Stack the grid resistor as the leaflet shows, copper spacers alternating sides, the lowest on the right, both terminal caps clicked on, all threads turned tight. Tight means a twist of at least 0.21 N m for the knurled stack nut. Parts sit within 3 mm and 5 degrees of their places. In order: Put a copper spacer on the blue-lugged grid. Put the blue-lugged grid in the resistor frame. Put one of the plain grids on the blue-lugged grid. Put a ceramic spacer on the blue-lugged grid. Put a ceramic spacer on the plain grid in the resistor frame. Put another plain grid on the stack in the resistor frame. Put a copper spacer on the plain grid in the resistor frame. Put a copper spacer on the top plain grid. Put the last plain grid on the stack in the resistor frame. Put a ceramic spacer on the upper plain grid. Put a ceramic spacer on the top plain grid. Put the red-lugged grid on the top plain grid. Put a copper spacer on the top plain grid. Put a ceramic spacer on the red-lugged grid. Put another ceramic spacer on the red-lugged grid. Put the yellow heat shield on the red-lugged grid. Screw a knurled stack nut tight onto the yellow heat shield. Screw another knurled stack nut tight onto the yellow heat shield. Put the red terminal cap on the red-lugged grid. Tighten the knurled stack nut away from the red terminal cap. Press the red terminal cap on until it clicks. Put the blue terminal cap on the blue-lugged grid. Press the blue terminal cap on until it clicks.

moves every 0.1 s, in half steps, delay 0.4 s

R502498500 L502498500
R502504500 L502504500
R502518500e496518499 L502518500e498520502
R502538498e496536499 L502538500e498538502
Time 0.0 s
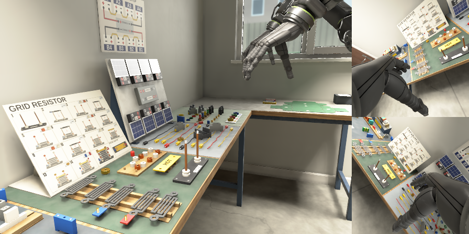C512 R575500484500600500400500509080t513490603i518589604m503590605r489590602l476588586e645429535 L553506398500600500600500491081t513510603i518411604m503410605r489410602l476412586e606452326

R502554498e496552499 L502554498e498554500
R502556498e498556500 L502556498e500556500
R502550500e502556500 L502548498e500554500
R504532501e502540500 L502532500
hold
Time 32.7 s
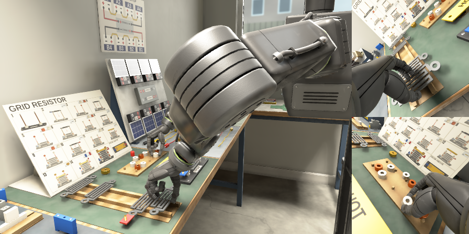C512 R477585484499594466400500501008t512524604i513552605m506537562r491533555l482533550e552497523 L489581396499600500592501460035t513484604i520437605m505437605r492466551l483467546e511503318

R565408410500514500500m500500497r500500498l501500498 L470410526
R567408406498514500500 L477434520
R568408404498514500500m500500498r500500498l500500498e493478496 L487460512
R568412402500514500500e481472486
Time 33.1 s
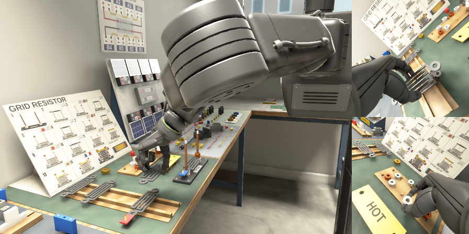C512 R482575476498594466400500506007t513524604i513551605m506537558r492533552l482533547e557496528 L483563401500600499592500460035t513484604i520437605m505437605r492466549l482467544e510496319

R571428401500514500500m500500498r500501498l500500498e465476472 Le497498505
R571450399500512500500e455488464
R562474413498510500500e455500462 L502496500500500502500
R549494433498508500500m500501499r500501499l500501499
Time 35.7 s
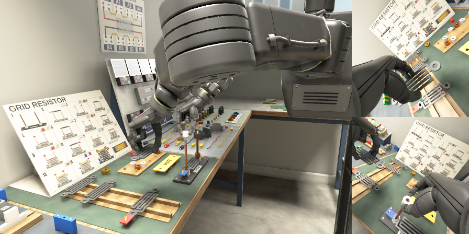C512 R505552442492594467403500523008t513525604i513551605m506538553r492536547l482535543e551493522 L479552404499600499592500460035t513484604i520437605m505437605r492465547l483468545e508491321

R502566500e499542496
R504586501e498554489
R502594500e501564488
R504594501e503562488
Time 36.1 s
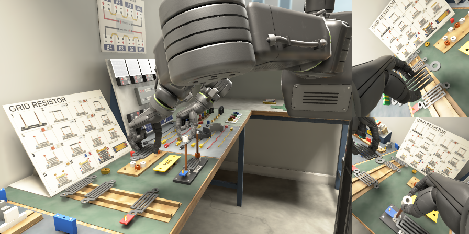C512 R505557442492594467403500523008t513525604i513551605m506538553r492536547l482535543e550496522 L479552404499600499592500460035t513484604i520437605m505437605r492465547l483468545e508491321

R504578501
R504556501
R502532502
R502514502
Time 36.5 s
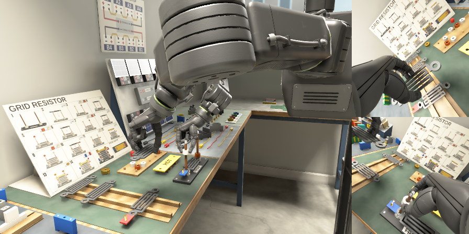C512 R505568442492594467403500523008t513525604i513551605m506538553r492536547l482535543e550504520 L479552404499600499592500460035t513484604i520437605m505437605r492465547l483468545e508491321

hold
hold
hold
hold
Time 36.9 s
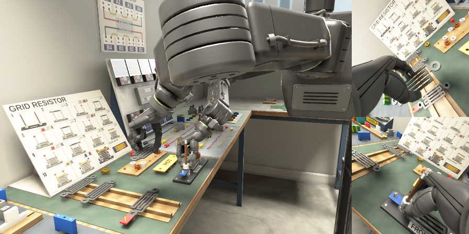C512 R505580442492594467403500523008t513524604i513551605m506538553r492536547l482535543e551512519 L479552404499600499592500460035t513484604i520437605m505437605r492465547l483468545e508491321

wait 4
Re509514504
Re528546510
Re548576513
Re559594509
Rt503512497e565598502
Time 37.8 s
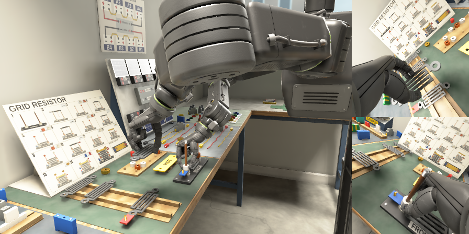C512 R505581442492594467403500523008t513524604i513551605m506538553r492536547l482535543e551512519 L479552404499600499592500460035t513484604i520437605m505437605r492465547l483468545e508491321

Re567598492
Rt502511497i502490496e567594484
Rt500504499i501496499e552570485
R503500503t499500500i500501500
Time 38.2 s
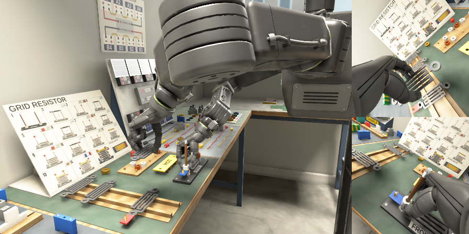C512 R505581442492594467403500523008t513524604i513551605m506538553r492536547l482535543e557522520 L479552404499600499592500460035t513484604i520437605m505437605r492465547l483468545e508491321

Rt499499500 L512500513
Rt499498500i499501500 L522500531
R503488505t500498500i500502500 L537498557
R501474513t500495500i500505500 L552498581
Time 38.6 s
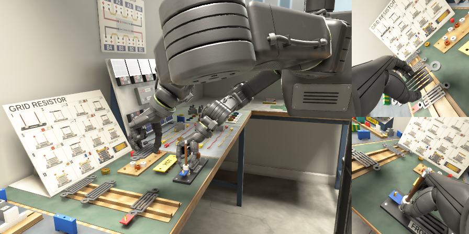C512 R505581442493594467403500523008t514524604i514552605m506538553r492536547l482535543e567536518 L479552404499600499592500460035t513484604i520437605m505437605r492465547l483468545e508491321

R491458533500498500500t500490500i500511500m500501503r500498502l500499501 L562498599e431480612
R476450556500494500500t499490500i499512500m500498506r500498505l500498504 L570500609e430460644
R458452581500492500500m500498506r500499504l500499503 L574500612e438438663
R445462603500490500500i500504500m499499506 L574502612e455426679
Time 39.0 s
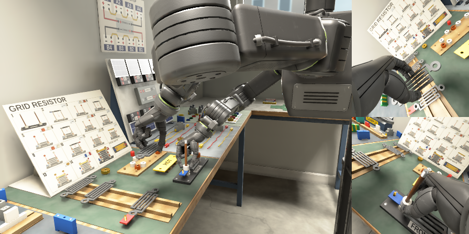C512 R505580442492594467403500523012t514522605i513554605m506538553r492536547l482535543e569538518 L482552409499600499592500460035t513484604i520437605m505437605r492465547l483468545e505491324

R434480615500488500500r500500502l500500501 L574500612e474420685
R431498622500488502500l500500501 L572502610e496420687
R429512622500488502500m500500501r500500502 L571502605e516430680
R429518622500488502500r500500503l501499503 L567504598e527446657
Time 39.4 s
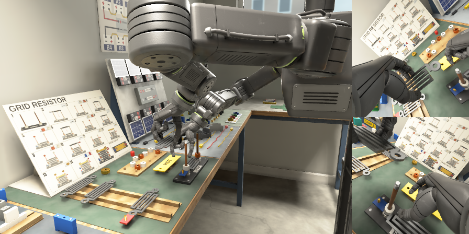C512 R501573451493594467402500520027t513512605i512567605m506536559r492534551l482533546e569532523 L493553426499600499592500460035t513484604i520437605m505437605r492465547l483468545e494487345

R427522621500488500500 L556502582e534460628
R427520621500488500500 L543502565e532470597
R428520617500488502500 L528500539e524478560
R431518612502490502500
